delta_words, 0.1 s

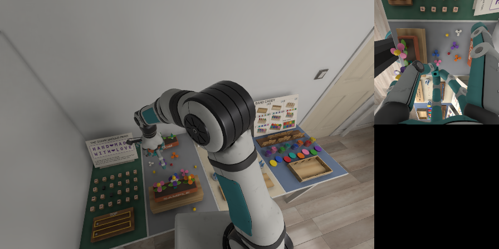R -165 673 441, 0 100 0, 62 0 78, 13, tips 0 -14 147, 98 -32 140, 8 11 147, -9 13 147, -97 -32 140. Base. Camera 1009, 0 72 69, 100 0 0

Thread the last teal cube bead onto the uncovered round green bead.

R left 1 tipaway 0 close 13t500505498i500500500m497499499r504494497l500500500 B537513500
